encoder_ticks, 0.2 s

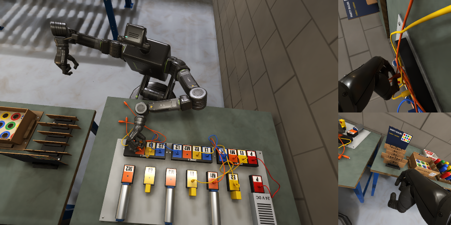R joints 143 83 -74 119 105 -93 47, 421 -321 985, 0 26 -97, 100 0 0, 12, tips 18 27 106, 17 66 108, 7 43 74, -10 40 66, -21 39 59. L joints 132 37 -110 107 32 -73 21, 694 208 884, 58 70 -42, -77 64 0, 1, tips 17 -35 107, 18 -57 109, 7 -46 62, -10 -44 55, -22 -42 50. Torso joints 84. Base. Camera 878 362 1742, -47 -9 -88, -33 94 8
3676,2993,1210,3406,3238,988,2584,12,18,27,106,17,66,108,7,43,74,-10,40,66,-21,39,59,3547,2474,799,3265,2416,1215,2289,1,17,-35,107,18,-57,109,7,-46,62,-10,-44,55,-22,-42,50,84,0,0,2048

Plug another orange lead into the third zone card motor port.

3676,2993,1210,3406,3239,988,2584,13,17,27,106,17,67,108,7,43,74,-10,40,66,-21,39,59,3547,2474,799,3266,2416,1214,2290,0,19,-48,99,22,-44,101,7,-46,62,-10,-43,55,-22,-42,50,84,0,0,2048
